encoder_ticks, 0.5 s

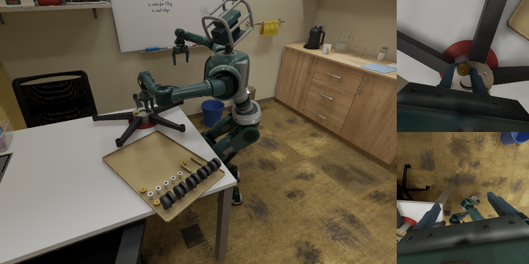R joints 111 80 -89 110 -79 109 -104, 368 -401 232, 1 0 -100, -70 -72 -1, 110. L joints 87 28 -88 89 87 -90 -145, 497 104 85, 0 0 -100, 43 90 0, 36. Torso joints 253. Base. Camera 84 1297 733, 8 -83 -56, -100 -9 -1
3315,2963,1039,3299,1150,3292,861,110,3034,2363,1045,3056,3039,1020,399,36,253,0,0,2048

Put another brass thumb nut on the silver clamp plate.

3316,2962,1040,3299,1151,3292,861,110,3057,2377,1063,3067,3060,991,423,36,253,0,0,2048
